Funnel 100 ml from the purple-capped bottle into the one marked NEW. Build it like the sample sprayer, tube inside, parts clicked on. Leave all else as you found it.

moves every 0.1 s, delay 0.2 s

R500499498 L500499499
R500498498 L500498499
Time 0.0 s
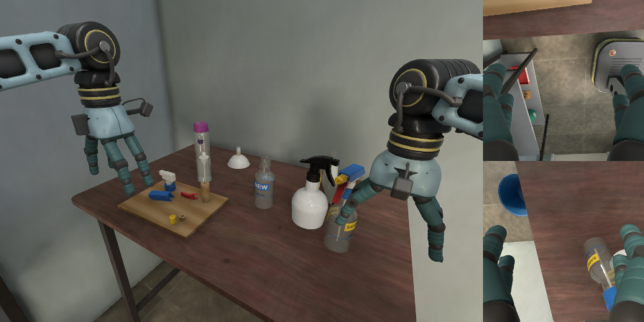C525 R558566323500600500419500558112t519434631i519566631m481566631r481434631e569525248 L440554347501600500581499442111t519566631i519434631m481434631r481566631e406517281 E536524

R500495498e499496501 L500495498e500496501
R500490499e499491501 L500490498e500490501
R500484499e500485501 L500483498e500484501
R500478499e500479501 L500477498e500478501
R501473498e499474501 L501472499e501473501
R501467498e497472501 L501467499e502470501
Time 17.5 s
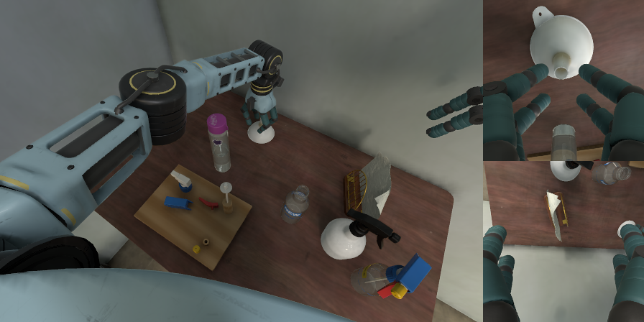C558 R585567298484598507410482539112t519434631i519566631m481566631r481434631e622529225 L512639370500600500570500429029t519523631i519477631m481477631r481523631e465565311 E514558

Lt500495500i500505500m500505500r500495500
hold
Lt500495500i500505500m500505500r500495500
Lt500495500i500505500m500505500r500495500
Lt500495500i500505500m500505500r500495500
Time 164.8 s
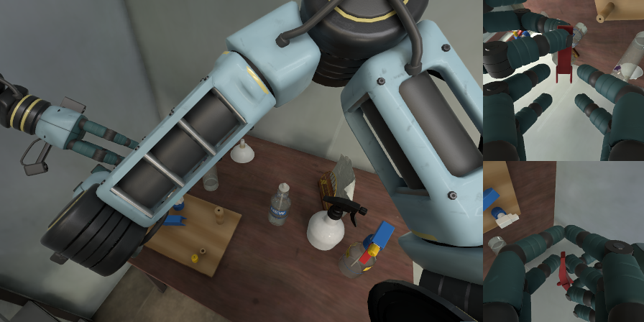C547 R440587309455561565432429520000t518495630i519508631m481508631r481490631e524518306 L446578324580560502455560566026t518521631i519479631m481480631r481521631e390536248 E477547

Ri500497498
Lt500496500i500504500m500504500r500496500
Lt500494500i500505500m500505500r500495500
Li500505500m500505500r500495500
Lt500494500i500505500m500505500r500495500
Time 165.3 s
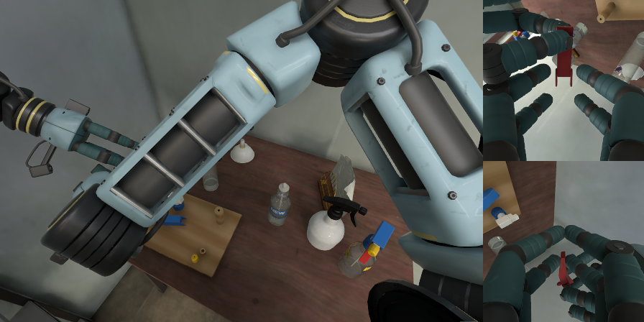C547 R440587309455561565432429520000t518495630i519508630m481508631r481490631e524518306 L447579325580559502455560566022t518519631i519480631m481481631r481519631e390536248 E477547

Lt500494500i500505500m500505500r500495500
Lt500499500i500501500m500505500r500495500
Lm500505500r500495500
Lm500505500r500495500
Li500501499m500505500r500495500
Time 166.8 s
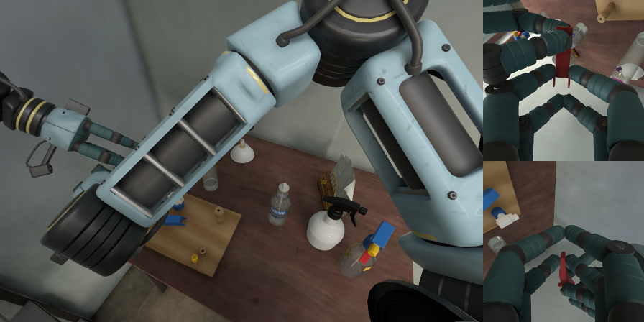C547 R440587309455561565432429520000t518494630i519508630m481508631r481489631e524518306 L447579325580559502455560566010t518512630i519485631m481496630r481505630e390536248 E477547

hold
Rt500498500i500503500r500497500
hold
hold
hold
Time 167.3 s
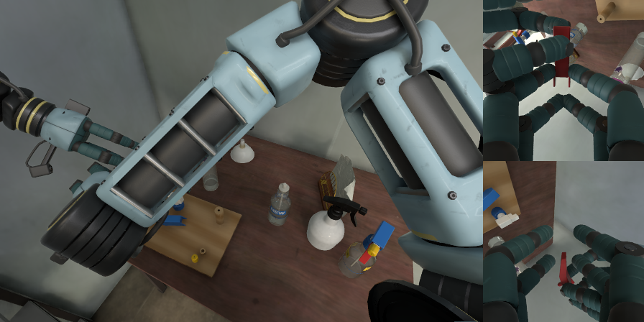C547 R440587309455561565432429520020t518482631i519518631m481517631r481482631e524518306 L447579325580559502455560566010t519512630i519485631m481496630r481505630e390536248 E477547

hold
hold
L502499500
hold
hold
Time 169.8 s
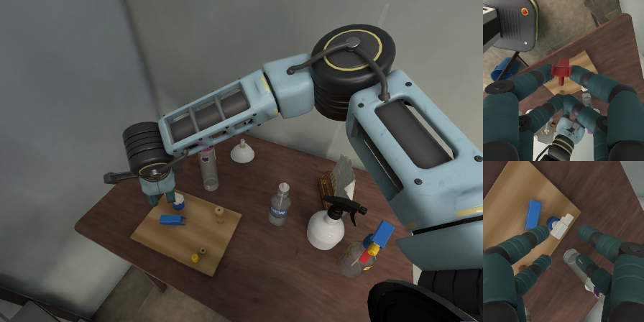C547 R450615333478592533478462590027t518478631i519522631m481522631r481478631e535537319 L404571282516598511445500584010t518512630i519485631m481496630r481505630e379532204 E477547

R502530524476538493500
R502531522480535492500
R502532517485527494500
R503531511491518496500
R503523506496509498500
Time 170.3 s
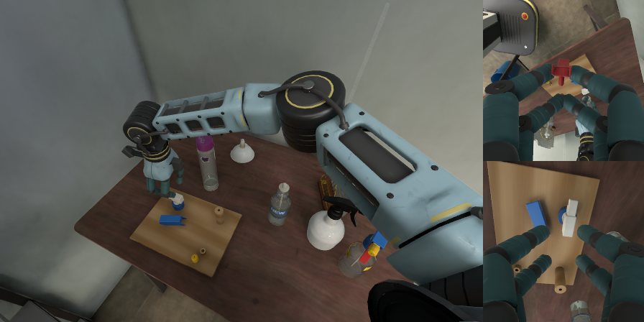C547 R451627342497600505528496596027t518478631i519522631m481522631r481478631e525551318 L403571281514598510446500584010t518512630i519485631m481496630r481505630e378533203 E477547

R502513502499504499500
R502504501
hold
Lt501472483i500545462
hold
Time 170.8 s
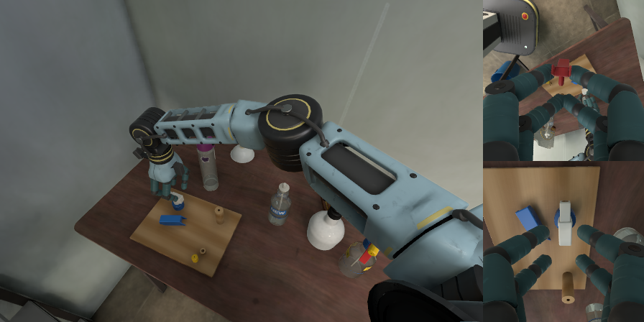C547 R451634344500600499539501592027t518478631i519522631m481522631r481478631e519559315 L403571281514598510446500584010t518512630i519485631m481496630r481505630e378533203 E477547

hold
hold
R501499500
hold
hold
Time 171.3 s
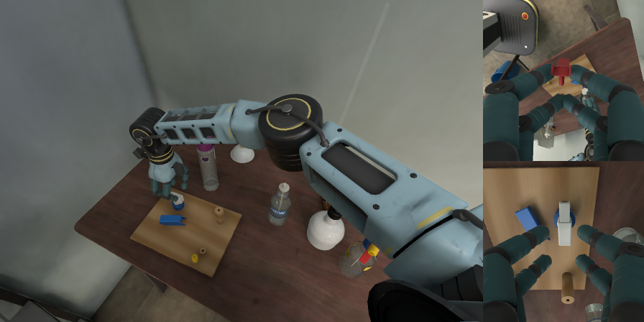C547 R451634344500600500539500592027t518478631i519522631m481522631r481478631e520558315 L403571281514598510446500584010t518512630i519485631m481496630r481505630e378533203 E477547

hold
R502505499
R502510500
R502516500
R501517500
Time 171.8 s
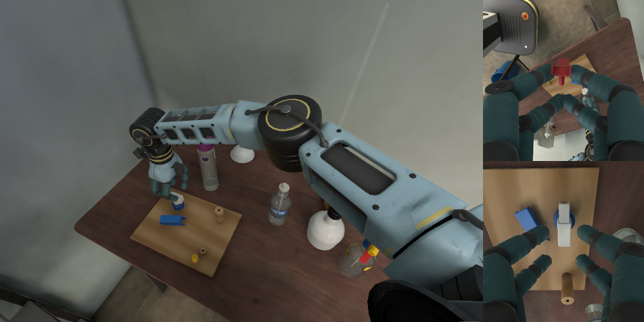C547 R451635344500600500539500592027t518478631i519522631m481522631r481478631e519559315 L403571281514598510446500584010t518512630i519485631m481496630r481505630e378533203 E477547

R501516500
R501512499
R502507499
hold
hold
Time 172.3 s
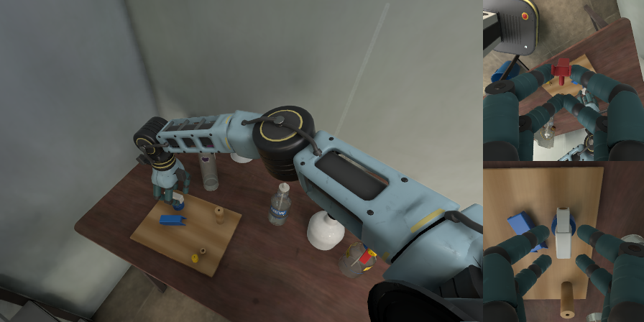C547 R451641344500600500539500592027t518478631i519522631m481522631r481478631e518562313 L403571281514598510446500584010t518512630i519485631m481496630r481505630e378533203 E477547

hold
R500500500
Rt500505500i500495500m500495500r500505500
R500500500
Rt500505500i500495500m500495500r500505500 Lt500472484i500546461
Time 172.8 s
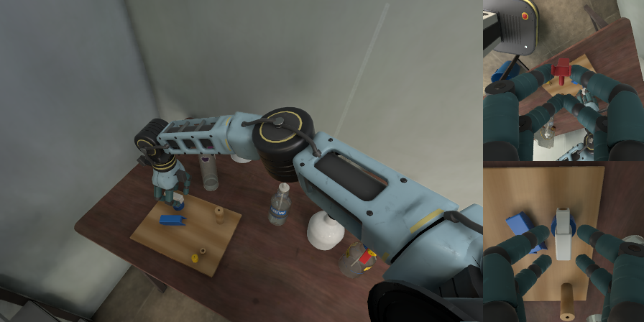C547 R451642344500600500539500592027t518478631i519522631m481522631r481478631e518563313 L403571281514598510446500584010t518512630i519485631m481496630r481505630e378533203 E477547

Rt500505500i500495500m500495500r500505500
Rt500505500i500495500m500495500r500505500
Rt500505500i500495500m500495500r500505500
Rt500506497i500490496m500490496r500510496
Rt500518490i500472484m500472484r500528484
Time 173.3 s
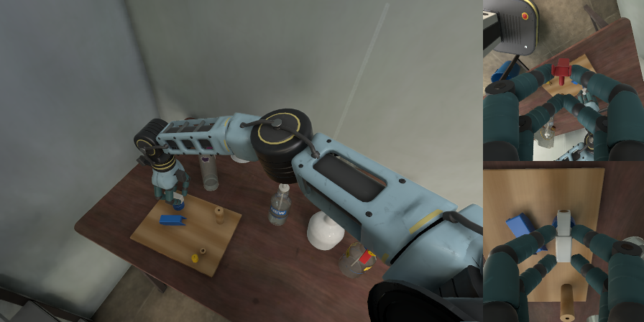C547 R451642344500600500539500592014t518486632i519515632m481515632r481485632e517563313 L403571281514598510446500584010t518512630i519485631m481496630r481505630e378533203 E477547

Rt500528482i500458469m500458469r500541469
Rt500530481i500457465m500456464r500543465
R501499499t500526484i500460470m500458468r500541469
Rt500520489i500467478m500464476r500534477
Rt499518491i500469481m500466478r500533479
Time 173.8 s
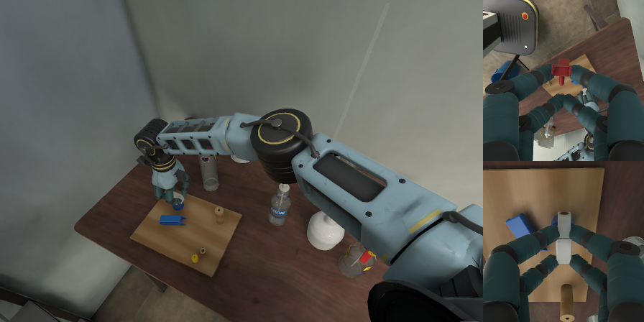C547 R451642344500600500539500592006t519490629i519512630m481513631r481487630e517563313 L403571281514598510446500584010t518512630i519485631m481496630r481505630e378533203 E477547

Ri500469480
hold
hold
R502485499 L513498506499500498500
R503469498499499501500 L525496515498499495500
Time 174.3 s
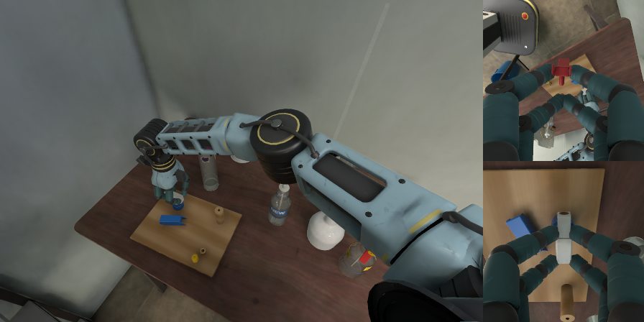C547 R451642344500600500539500592007t519489629i519512630m481514631r481487630e517563313 L403571281514598510446500584010t518512630i519485631m481496630r481505630e378533203 E477547

R509450494493494503500 L542494526495497489500
R517438488486488507500t500520489i500467478m500464475r500535476 L554493534492496484500
R525432481478481512500t500523487i500463474m500460471r500538472 L562492540489495480500
R531431475473477516500t499525485i500460470m500458466r500541468 L566492542487494477500e519483561
R534434472471475520500t499526484i500459467m500456464r500543465 L567492543486494475500e521490562
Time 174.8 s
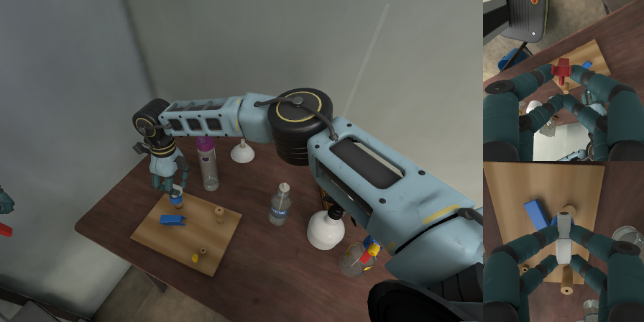C547 R453627342497600492532509594007t519489629i519512630m481513631r481487630e523557317 L416570290526597504444511582010t518512630i519485631m481496630r481505630e380528212 E477547

R535438471471474523500 L567493542485494474500e523498562
R535441471471474526500 L567494542485494474500e525505562
R536442470471475528500 L568495541485494476500
R537440469473478529500 L569498539486495478500
R538440468475480528500 L569502535488496481500
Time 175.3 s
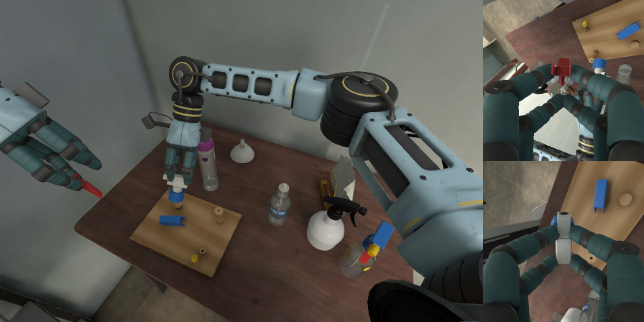C547 R465602330479585452492547588006t519490629i519512630m481513631r481487630e544553323 L442567306555582488447545572010t518512630i519485631m481496630r481505630e388523236 E477547

R535445471480485524500e537506498 L561510525491497486500i500546460
R529455475485489518500 L549515514
R518471483490493511500 L530513505
R509484489 L515507501
hold
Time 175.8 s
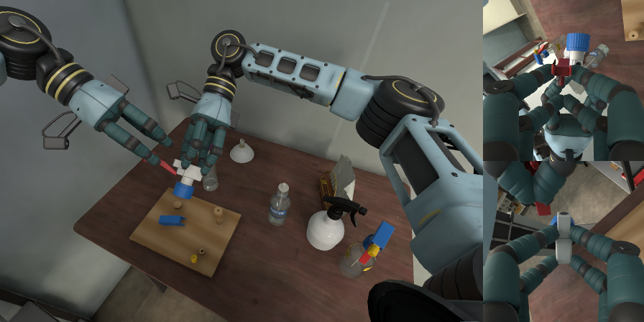C547 R478580319469560426457560567006t519490629i519512630m481513631r481487630e561555322 L466569317571568480456565562010t518512630i519486631m481496630r481505630e399529255 E477547

Lt501470482i500543463
Rt499525485m500456463
R500498498499500501500 Lt501468481i500541466
Li500539469
hold
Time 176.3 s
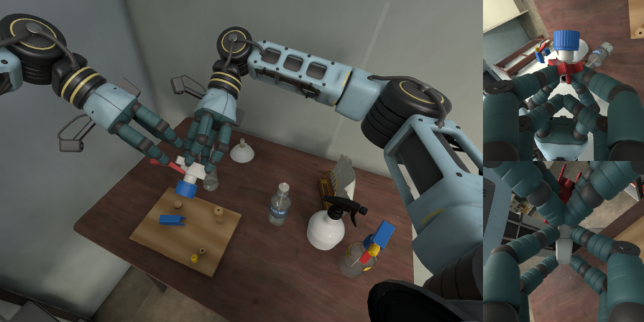C547 R479577318469556423454561564006t519490629i519512630m481513631r481487630e563556322 L469570317572566480456566562008t519515632i519491627m481496630r481505630e401530256 E477547

hold
L493497499
L485493499t499467480i501538470
L471491500502501503500e496495495
L459494501503503506500e496495494
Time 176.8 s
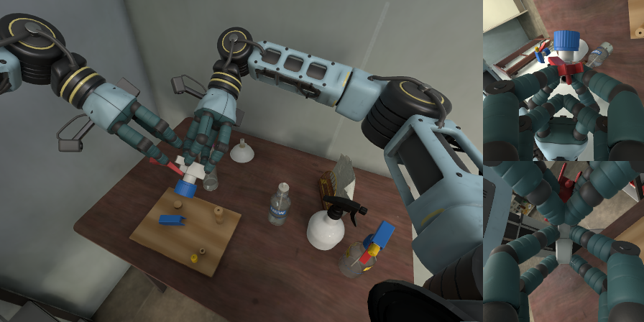C547 R479577318468556423454561564006t519490629i519512630m481513631r481487630e563556322 L468569317572566480456566562008t519515632i519491627m481496630r481505630e400530256 E477547

L453509504506506511500t501468479i501536472e499497498
L452527507508508515500e502501503
Rt499525486r501543464 L456542510510511520500
L460551512510513524500t500469480
L463555512511516527500
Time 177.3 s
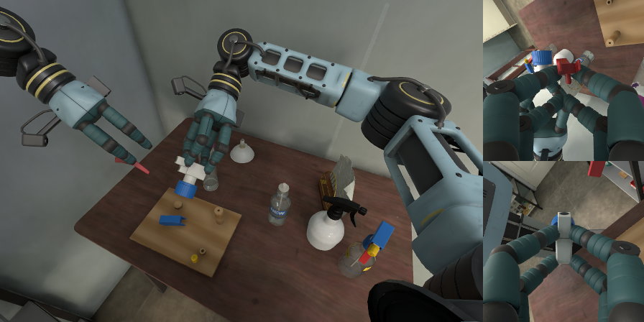C547 R479578318468556423453561564006t519490629i519512630m481513631r481487630e563556322 L452573319563575481453556568006t519513631i519491627m481496630r481505630e399529255 E477547

L466557512511517529500
L467558512510519531500
L468559512510520532500
L469559512508521533500
Ri501459468m501456462r501543464 L469560512507521533500e522515520
